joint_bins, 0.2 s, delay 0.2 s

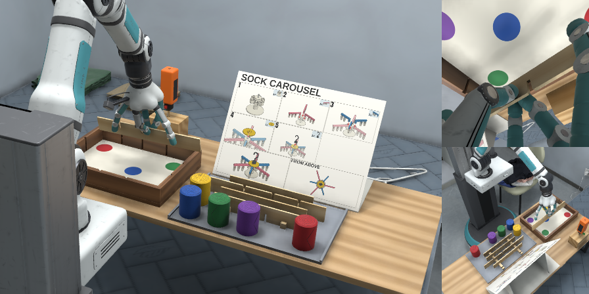R joints -10 26 104 -7 38 17, 637 80 464, 23 -4 -97, 97 -4 23, 3, tips 0 -8 147, 89 -29 145, 6 8 147, -6 8 148, -89 -29 145. Torso joints 600. Camera -841 -644 1257, 84 29 -46, 35 -93 6

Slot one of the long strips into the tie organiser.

125 138 115 133 144 127 0 128 128 128 128 128 128 128 128 128 128 128 128 128 128 128 128
